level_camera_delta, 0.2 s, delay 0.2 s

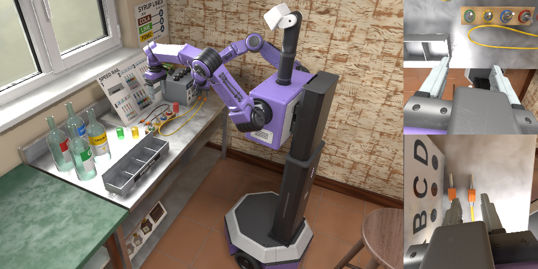R 9 896 1669, 13 87 47, 97 0 -26, 34. L -217 705 1317, 0 100 0, 61 0 79, 69. Base. Camera 1737, 0 59 81, 100 1 0

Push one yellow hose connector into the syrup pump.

R503538510499497500500 L500500500
